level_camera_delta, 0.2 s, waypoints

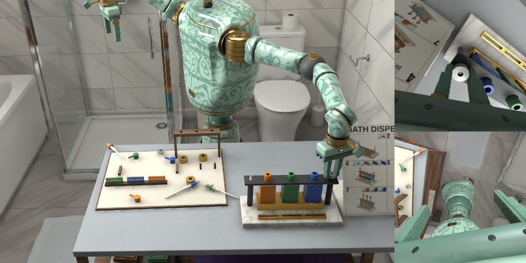R -368 612 1766, 0 100 0, -47 0 88, 110. L 403 884 1145, -1 100 1, -94 0 -35, 26. Base. Camera 1032, -2 53 85, 100 3 0

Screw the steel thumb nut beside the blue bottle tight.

R499501499500500500500 L497500498499558500494 B500500499
